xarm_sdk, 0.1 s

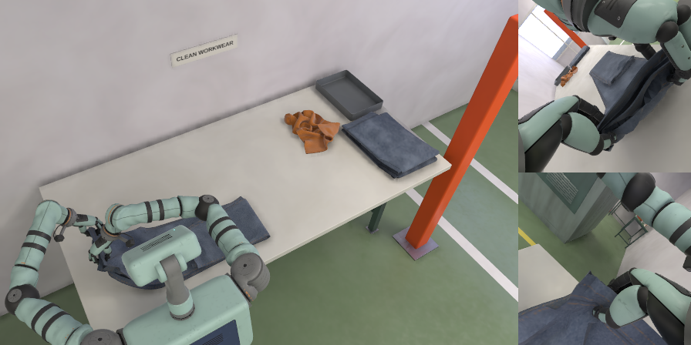R 460 130 158, 0 -1 -100, 6 100 -1, 5, tips 13 33 103, 18 50 105, 4 51 105. L 583 128 156, 0 0 -100, 6 100 0, 6, tips 14 -35 103, 17 -53 104, 3 -53 104. Base. Camera -500 142 1554, 55 -36 -75, -52 -85 3
right.set_servo_cartesian([459.7, 130.1, 157.6, -179.7, 0.3, 176.8])
right.set_gripper_position(55)
right.move_thumb(12.8, 32.7, 103.2)
right.move_index(17.8, 49.8, 104.9)
right.move_middle(3.9, 51.2, 104.8)
left.set_servo_cartesian([582.9, 127.6, 156.3, -179.9, -0.1, 176.8])
left.set_gripper_position(61)
left.move_thumb(14.4, -34.6, 102.7)
left.move_index(17.2, -52.6, 104.4)
left.move_middle(3.3, -53.3, 104.0)
base.move(0.0, 0.0, 0.0)

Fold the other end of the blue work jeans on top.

right.set_servo_cartesian([458.4, 116.5, 178.5, -179.6, 0.2, 176.3])
right.set_gripper_position(0)
right.move_thumb(14.1, 46.0, 98.1)
right.move_index(17.1, 40.3, 101.2)
right.move_middle(3.9, 46.2, 102.7)
left.set_servo_cartesian([581.4, 111.2, 177.1, -179.8, -0.1, 176.4])
left.set_gripper_position(0)
left.move_thumb(14.5, -44.8, 98.3)
left.move_index(17.4, -42.6, 101.4)
left.move_middle(3.4, -49.9, 103.0)
base.move(0.0, 0.1, 0.0)
